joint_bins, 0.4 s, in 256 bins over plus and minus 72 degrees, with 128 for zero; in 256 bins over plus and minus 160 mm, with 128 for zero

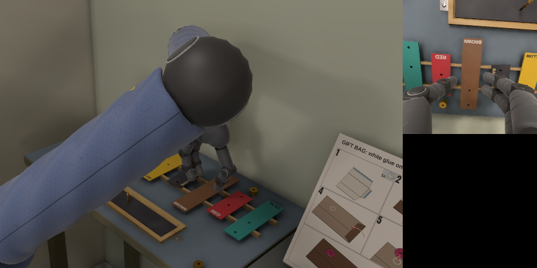R joints 138 26 -120 111 -69 36 65, 679 -100 55, 0 -1 -100, -27 96 -1, 55, tips 0 -39 177, 15 38 178, -15 38 178. Torso joints 385. Base. Camera 90 -1007 775, 46 74 -48, 86 -51 4

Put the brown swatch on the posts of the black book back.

127 128 128 129 129 126 129 92 128 128 128 128 128 128 128 128 128 128 128 128 128
